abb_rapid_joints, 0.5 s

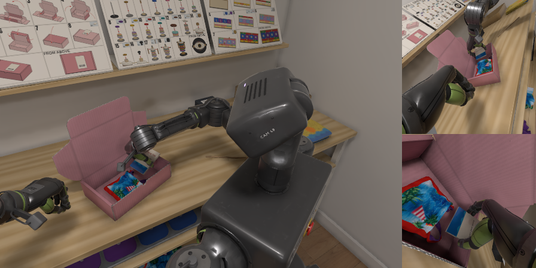R joints 89 17 -88 97 46 -104 66, 528 -70 836, 1 -42 -91, 100 1 1, 71, tips 15 3 124, 24 89 125, 6 89 125, -10 42 56, -22 42 51. L joints 80 69 -69 98 123 -60 -45, 484 243 903, 11 -26 -96, -37 88 -29, 0, tips 14 -40 123, 21 -48 125, 4 -51 125, -13 -51 121, -27 -53 109. Torso joints 263. Base. Camera -79 387 1466, 49 -66 -57, -80 -61 2
T_ROB_R: MoveAbsJ [88.5,16.5,-88.4,96.7,46.1,-103.6,65.8], vmax, fine, tool0;
T_ROB_R: g_MoveTo 71.1;
T_ROB_R: Set_thumb [15.2,2.9,124.2];
T_ROB_R: Set_index [23.6,88.8,125.3];
T_ROB_R: Set_middle [6.4,89.1,125.2];
T_ROB_R: Set_ring [-10.1,42.1,56.2];
T_ROB_R: Set_little [-21.8,41.7,51.4];
T_ROB_L: MoveAbsJ [79.6,68.7,-69.3,97.6,123.3,-60.3,-45.4], vmax, fine, tool0;
T_ROB_L: g_MoveTo 0.0;
T_ROB_L: Set_thumb [13.5,-39.9,123.2];
T_ROB_L: Set_index [21.4,-48.5,125.0];
T_ROB_L: Set_middle [4.4,-50.9,124.8];
T_ROB_L: Set_ring [-13.0,-51.4,121.5];
T_ROB_L: Set_little [-27.2,-53.1,109.0];
Set_torso [263.1];
Set_base [0.0,0.0,0.0];

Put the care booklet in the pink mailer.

T_ROB_R: MoveAbsJ [86.5,14.9,-92.4,95.2,43.4,-102.3,67.5], vmax, fine, tool0;
T_ROB_R: g_MoveTo 56.2;
T_ROB_R: Set_thumb [14.9,11.4,125.3];
T_ROB_R: Set_index [23.5,85.0,125.4];
T_ROB_R: Set_middle [6.3,84.3,124.8];
T_ROB_R: Set_ring [-10.6,41.6,56.7];
T_ROB_R: Set_little [-21.2,40.8,52.0];
T_ROB_L: MoveAbsJ [79.7,68.6,-69.3,97.7,123.2,-60.3,-45.3], vmax, fine, tool0;
T_ROB_L: Set_thumb [14.6,-43.9,122.1];
T_ROB_L: Set_index [22.0,-50.1,125.1];
T_ROB_L: Set_middle [4.5,-50.7,124.7];
T_ROB_L: Set_little [-27.2,-53.5,108.9];
